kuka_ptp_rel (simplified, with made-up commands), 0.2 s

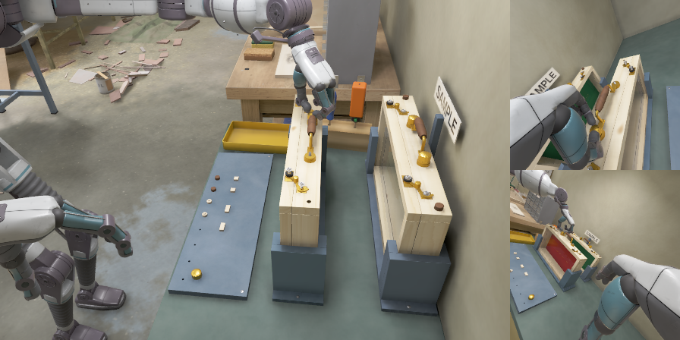R joints 74 99 -54 111 118 -34 -29, 619 -515 348, 25 15 -96, 84 46 29, 119, tips 21 -14 152, 30 130 154, 6 130 155. L joints 105 25 -76 66 83 -59 -8, 932 39 273, 0 1 -100, -70 72 1, 4, tips 24 -40 133, 27 -75 135, 8 -54 93. Torso joints 472. Base. Camera 952 -829 783, -16 77 -62, 99 15 -6

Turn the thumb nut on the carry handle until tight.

R: PTP_REL {A1 0.04, A2 0.25, A3 -0.03, A4 0.28, A5 0.05, A6 0.13, A7 0.04}
L: PTP_REL {A1 0.38, A2 0.65, A3 -0.19, A4 1.85, A5 -2.52, A6 0.09, A7 5.14}
L: GRIP(2.1)
L: SET_index({index_x -0.8, index_y 0.5, index_z 1.2})
